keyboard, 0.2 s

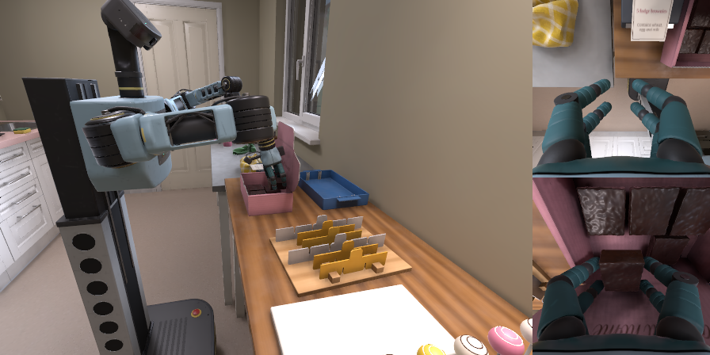R 43 329 832, 27 96 5, -22 1 98, 50, tips 19 -33 131, 19 34 131, -19 34 131, -19 -33 131. L -144 219 1085, 0 100 0, 22 0 -98, 28, tips 19 22 131, 19 -22 131, -19 -22 131, -19 22 131. Base. Camera 420, 0 35 94, 100 -1 0

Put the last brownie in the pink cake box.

R> f28 x15
